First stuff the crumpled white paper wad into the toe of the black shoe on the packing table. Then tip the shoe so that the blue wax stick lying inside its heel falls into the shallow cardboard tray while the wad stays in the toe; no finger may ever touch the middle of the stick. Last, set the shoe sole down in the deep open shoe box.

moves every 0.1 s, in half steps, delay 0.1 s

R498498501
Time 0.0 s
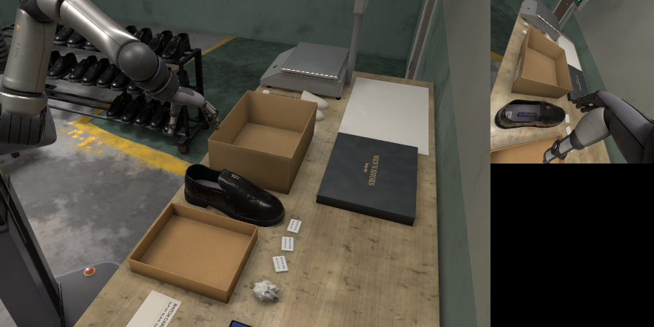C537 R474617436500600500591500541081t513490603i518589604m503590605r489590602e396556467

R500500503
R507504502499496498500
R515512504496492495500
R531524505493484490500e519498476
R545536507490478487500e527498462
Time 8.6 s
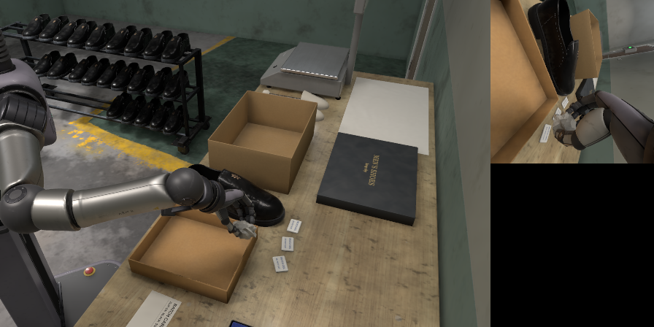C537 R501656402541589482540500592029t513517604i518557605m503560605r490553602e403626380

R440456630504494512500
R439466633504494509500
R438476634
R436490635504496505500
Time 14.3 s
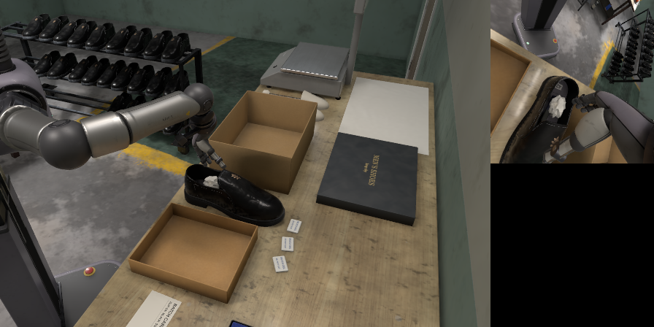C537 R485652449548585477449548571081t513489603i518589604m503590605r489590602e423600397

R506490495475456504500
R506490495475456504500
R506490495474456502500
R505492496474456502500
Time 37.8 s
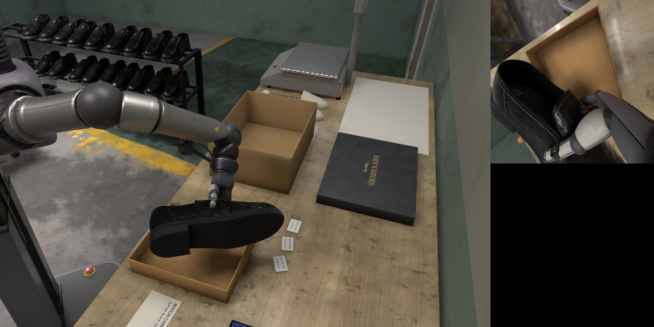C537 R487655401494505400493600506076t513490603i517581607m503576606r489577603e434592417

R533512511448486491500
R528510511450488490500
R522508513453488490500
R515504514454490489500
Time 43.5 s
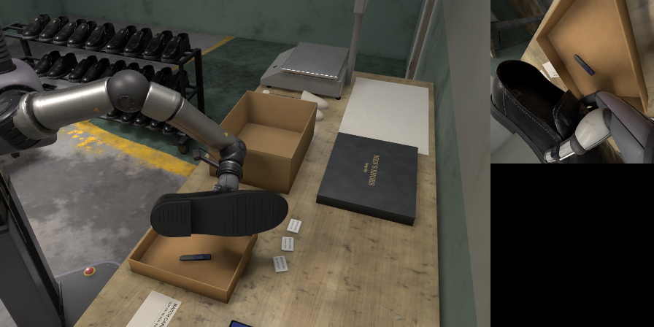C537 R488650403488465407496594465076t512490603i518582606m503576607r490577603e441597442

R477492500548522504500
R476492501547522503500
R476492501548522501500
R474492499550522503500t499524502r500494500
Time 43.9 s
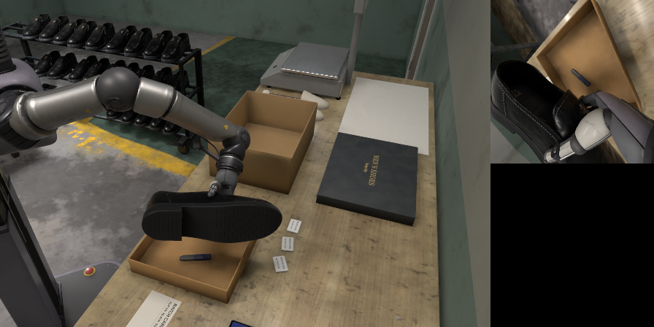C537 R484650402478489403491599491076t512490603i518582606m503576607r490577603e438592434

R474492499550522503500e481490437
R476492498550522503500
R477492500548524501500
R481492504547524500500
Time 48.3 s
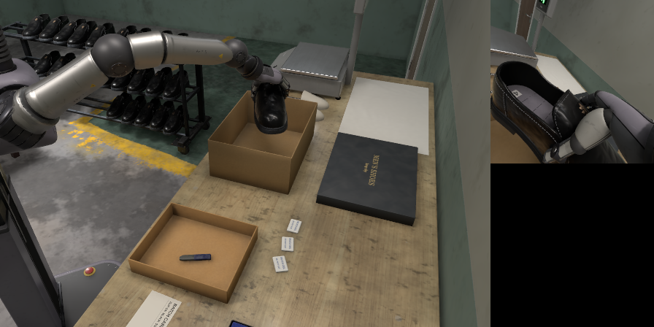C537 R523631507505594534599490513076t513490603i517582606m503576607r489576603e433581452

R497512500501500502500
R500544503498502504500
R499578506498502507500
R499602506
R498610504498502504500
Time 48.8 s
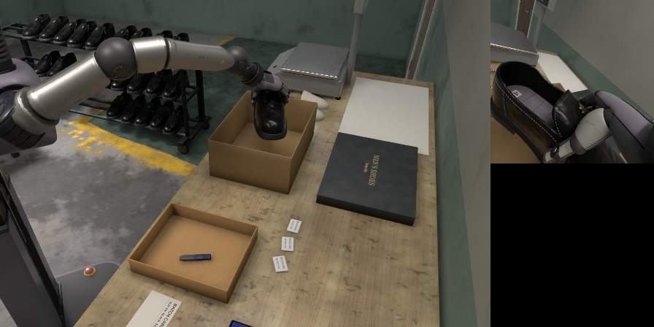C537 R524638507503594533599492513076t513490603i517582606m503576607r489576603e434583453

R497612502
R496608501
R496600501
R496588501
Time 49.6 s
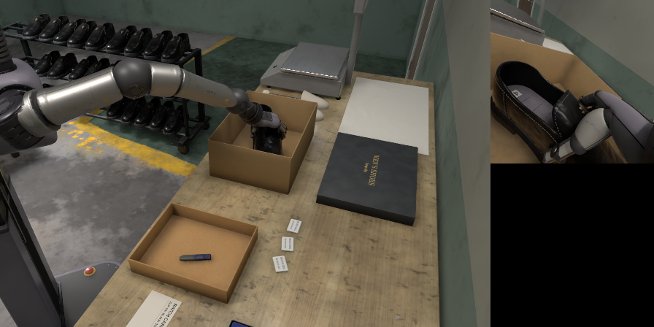C537 R524668508502594533599493512076t513490603i517582606m503576607r489576603e439596457

hold
hold
hold
hold
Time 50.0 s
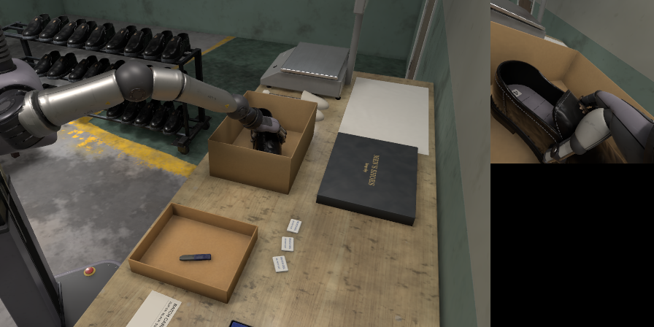C537 R524671507503594533599493512076t513490603i517582606m503576607r489576603e440599457

hold
R498500501t499518503i500492502m501492500r500496500
Rt499506502i500497501m500497500r500499500
R497500502t500499500i500501500m500501500r500501500
Rt500499500i500503499m500502500r500502500
Rt501500500i500504499m500504500r500504500
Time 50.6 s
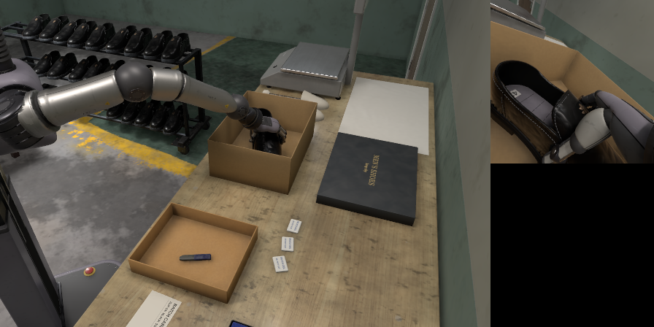C537 R524671507503594533599493512081t512485602i518583606m503577607r489577603e440599457

Rt501500500i500504498m500504500r500504500
Rt500498498i500513493m500515497r500513498
Rt500499499i500514492r500513497
Rt500500499i500513491
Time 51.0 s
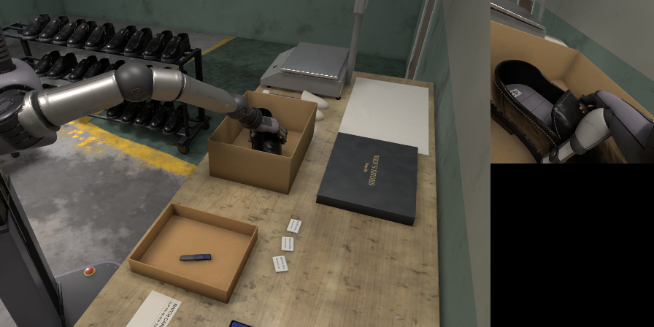C537 R524671508502594533599493512081t513483600i518591603m503587605r489587602e440599458

Rt500502500i500503497r501504499
Rt502502501i500497502
Rt502502501i500494504r500501500
Rt502502501i500495503
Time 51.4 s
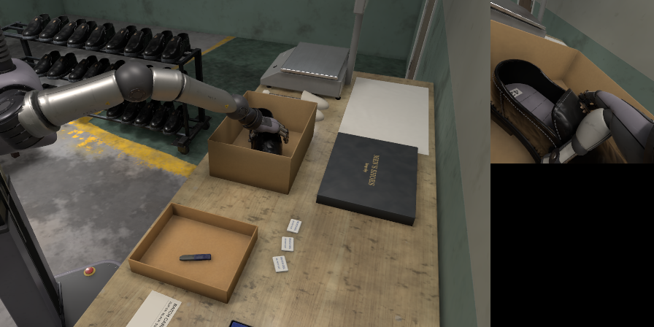C537 R524671508502594533599493512081t514484600i518597600m503593604r490593601e440599458

R498498501t500503501
R498492501t499503501
R498464501t498502501
R498430501t498502501e491464484
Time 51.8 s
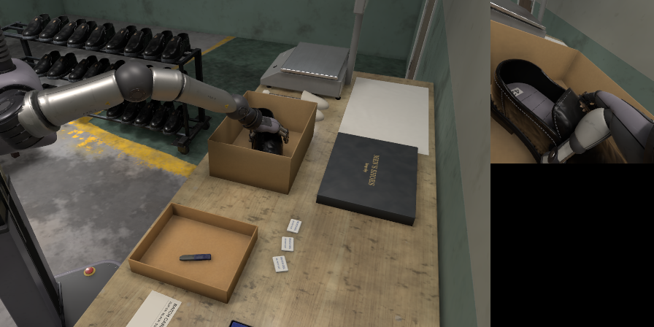C537 R524671508502594533599493512081t514485601i518593602m503593604r489594601e440599458

R498400501
R496386501t499500500
R489382498t500499500
R481384494
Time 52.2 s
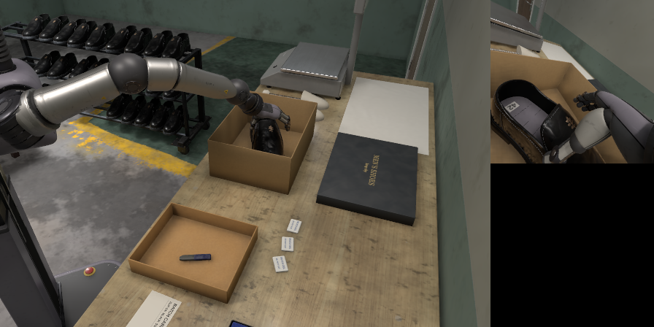C537 R524657508503594533599493512081t512486602i518593602m503593604r489594601e439593455

R465388486
R450390480
R431394471
R422402469
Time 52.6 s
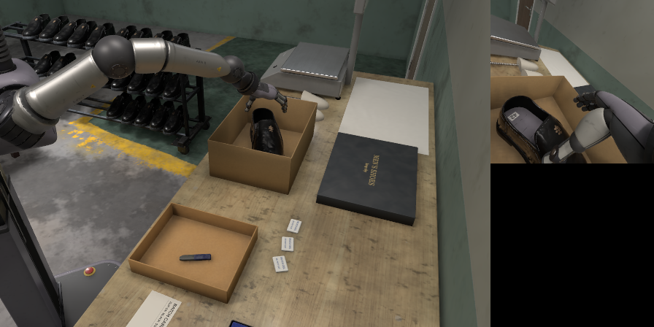C537 R519640506503594533599493512081t512486602i518593602m503593604r489594601e434582452

R436430475
R458458484
hold
hold
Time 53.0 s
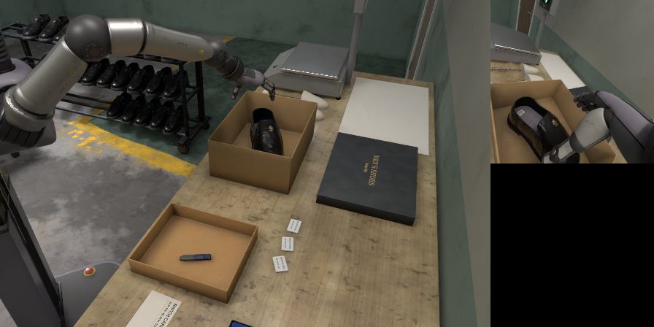C537 R510630502503594533599493512081t512486602i518593602m503593604r489594601e425570447

hold
hold
hold
hold
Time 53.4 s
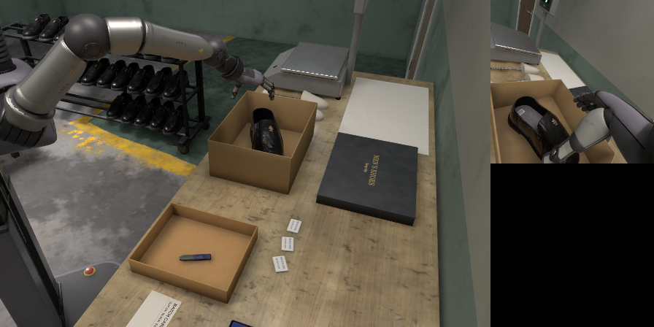C537 R510630502502594533599493512081t512486602i518593602m503593604r489594601e424569446

hold
hold
hold
hold
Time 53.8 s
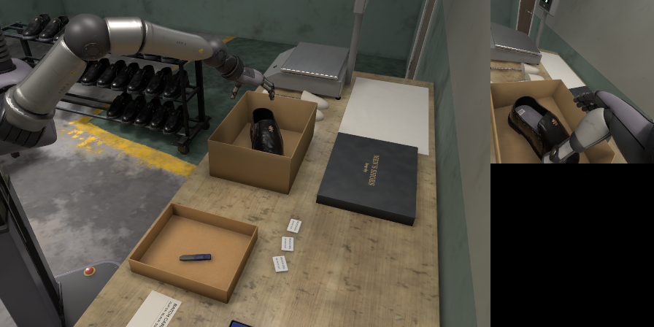C537 R510630502502594533599493512081t512486602i518593602m503593604r489594601e424569446

hold
hold
hold
hold
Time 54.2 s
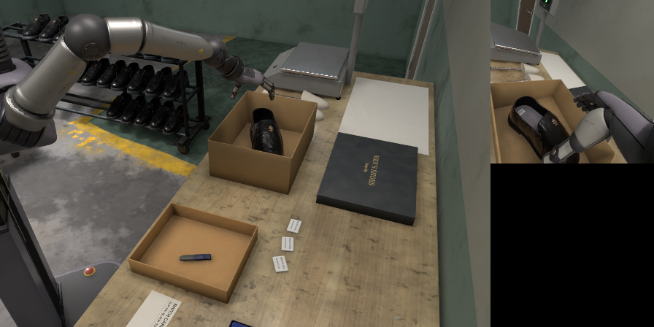C537 R510630502502594533599493512081t512486602i518593602m503593604r489594601e424569446

done
